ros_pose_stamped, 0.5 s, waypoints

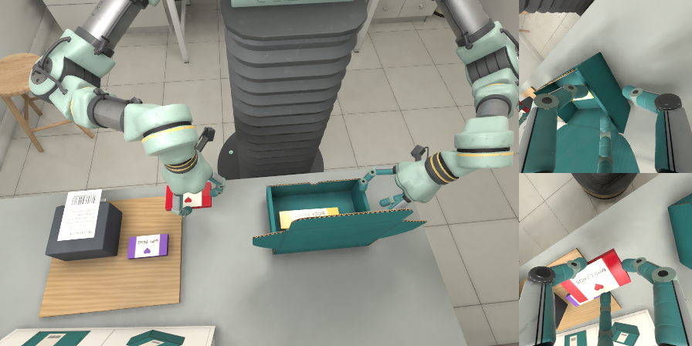R 442 -248 108, 0 0 -100, 87 50 0, 60, tips 0 -39 147, 30 18 146, -34 20 146. L 485 160 77, 1 -48 -88, -1 88 -48, 58, tips 0 37 146, 32 -18 146, -32 -18 147. Base. Camera 708 -139 697, -46 5 -89, 10 100 1
right_pose: {position: {x: 0.4421, y: -0.2476, z: 0.1083}, orientation: {x: 0.500, y: 0.866, z: 0.000, w: 0.001}}
right_gripper: {position: 0.0601}
right_thumb: {thumb_x: 0.0000, thumb_y: -0.0391, thumb_z: 0.1467}
right_index: {index_x: 0.0304, index_y: 0.0177, index_z: 0.1459}
right_middle: {middle_x: -0.0345, middle_y: 0.0199, middle_z: 0.1464}
left_pose: {position: {x: 0.4851, y: 0.1598, z: 0.0766}, orientation: {x: -0.003, y: 0.969, z: -0.248, w: 0.002}}
left_gripper: {position: 0.0579}
left_thumb: {thumb_x: 0.0000, thumb_y: 0.0367, thumb_z: 0.1464}
left_index: {index_x: 0.0323, index_y: -0.0185, index_z: 0.1465}
left_middle: {middle_x: -0.0320, middle_y: -0.0185, middle_z: 0.1466}
base: {forward: 0.0000, left: 0.0000, turn_left: 0.000}

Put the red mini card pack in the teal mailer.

right_pose: {position: {x: 0.4588, y: -0.1097, z: 0.1103}, orientation: {x: 0.500, y: 0.866, z: 0.002, w: 0.001}}
right_gripper: {position: 0.0451}
right_thumb: {thumb_x: 0.0000, thumb_y: -0.0245, thumb_z: 0.1431}
right_index: {index_x: 0.0175, index_y: 0.0097, index_z: 0.1419}
right_middle: {middle_x: -0.0177, middle_y: 0.0070, middle_z: 0.1414}
left_pose: {position: {x: 0.4846, y: 0.1607, z: 0.0711}, orientation: {x: -0.003, y: 0.971, z: -0.241, w: 0.002}}
left_gripper: {position: 0.0557}
left_thumb: {thumb_x: 0.0000, thumb_y: 0.0368, thumb_z: 0.1463}
left_index: {index_x: 0.0303, index_y: -0.0155, index_z: 0.1475}
left_middle: {middle_x: -0.0325, middle_y: -0.0173, middle_z: 0.1473}
base: {forward: 0.0000, left: -0.0001, turn_left: 0.000}
